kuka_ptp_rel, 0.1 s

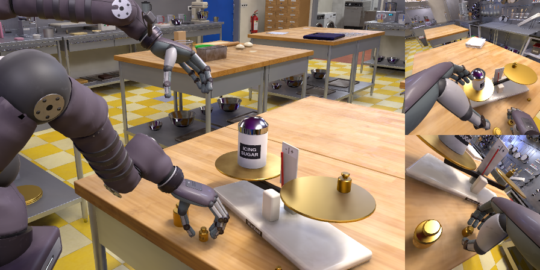R joints -33 50 15 114 -104 49 123, 529 202 28, 10 0 -99, 99 8 10, 33, tips 15 17 140, 21 65 140, 4 65 140, -12 66 136, -27 69 121. L joints 1 -17 -6 111 -12 37 30, 499 373 331, 25 -43 -87, -86 -50 0, 102, tips 15 17 139, 21 -101 140, 4 -100 141, -13 -101 136, -28 -104 121. Torso joints 536. Camera 522 -628 575, 1 94 -34, 100 -1 -1

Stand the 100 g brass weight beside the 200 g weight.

R: PTP_REL {A1 0.01, A2 0.06, A3 -0.04, A4 -0.01, A5 -0.10, A6 -0.02, A7 0.08}
R: GRIP(25.3)
R: SET_thumb({thumb_x 0.0, thumb_y 1.6, thumb_z 0.0})
R: SET_index({index_x 0.0, index_y -1.7, index_z 0.0})
R: SET_middle({middle_x 0.0, middle_y -1.7, middle_z 0.0})
R: SET_ring({ring_x 0.0, ring_y -1.8, ring_z 0.0})
R: SET_little({little_x 0.0, little_y -1.8, little_z 0.0})
L: GRIP(102.8)
